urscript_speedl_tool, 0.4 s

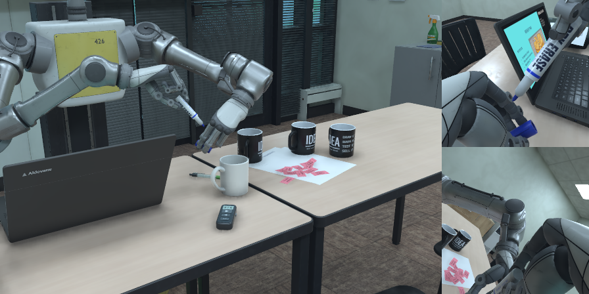R -110 293 1273, 63 78 7, 74 -62 26, 4, tips 16 36 134, 17 63 135, 7 48 68, -11 47 60. L -51 420 1280, -51 84 19, 26 -6 96, 12, tips 16 -35 134, 26 -63 136, 7 -64 135, -11 -47 60. Camera 551, -1 32 95, 100 2 0

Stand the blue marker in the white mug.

speedl(in_tool([-0.059, 0.111, 0.020, 0.49, 0.46, 0.19]), a=5) # right
rq_move(255) # right
set_thumb([0.000, 0.000, 0.000]) # right
set_index([0.000, 0.005, 0.002]) # right
set_middle([0.000, 0.000, 0.000]) # right
set_ring([0.000, 0.000, 0.000]) # right
speedl(in_tool([0.027, 0.028, 0.112, -0.04, -0.56, 0.33]), a=5) # left
rq_move(255) # left
set_thumb([-0.002, 0.000, 0.000]) # left
set_index([0.000, 0.000, 0.000]) # left
set_middle([0.000, 0.000, 0.000]) # left
set_ring([0.000, 0.000, 0.000]) # left
